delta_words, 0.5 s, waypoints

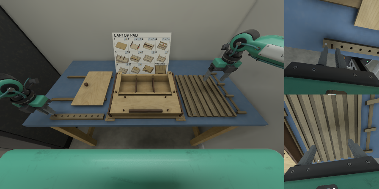R 417 376 412, 0 100 0, 100 0 -1, 90. L -492 454 237, 0 100 0, 100 0 0, 21. Base. Head 0 52. Camera 505, 0 79 62, 100 0 0

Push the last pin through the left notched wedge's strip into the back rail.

R right 0 tipaway 0 L right 2 down 20 B500500500
